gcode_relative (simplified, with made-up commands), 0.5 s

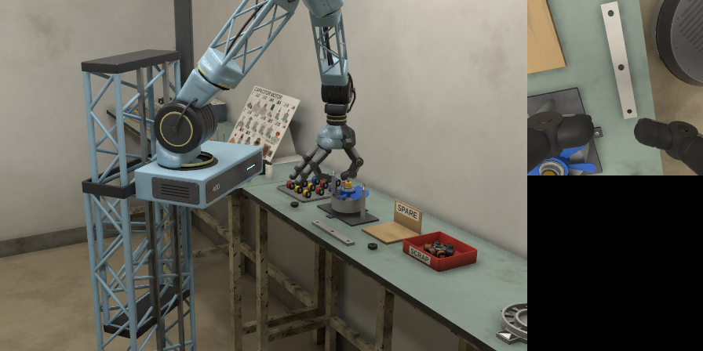R 349 379 174, 0 1 -100, -79 -61 -1, 32, tips 0 -29 158, 30 125 157, 0 26 160, -30 124 157. Base. Camera 969 -1486 793, -40 87 -30, 91 42 -1

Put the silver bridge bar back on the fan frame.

G91 G1 X1.9 Y-12.9 Z-21.4 A0.1 B0.0 C12.1 S32.2
